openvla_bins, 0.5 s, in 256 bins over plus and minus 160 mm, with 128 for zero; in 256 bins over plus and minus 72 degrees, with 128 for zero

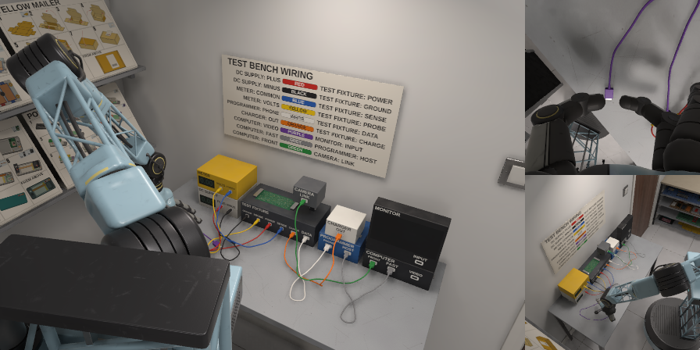R -351 194 1424, 3 84 54, 88 -28 39, 21, tips 0 -24 157, 30 125 157, 0 21 160, -30 125 157. Base. Camera 975, 2 -86 -52

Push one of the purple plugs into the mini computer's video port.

128 160 146 128 129 128 36 128 128 128 128 128 128 128 128 128 128 128 128 128 128 128
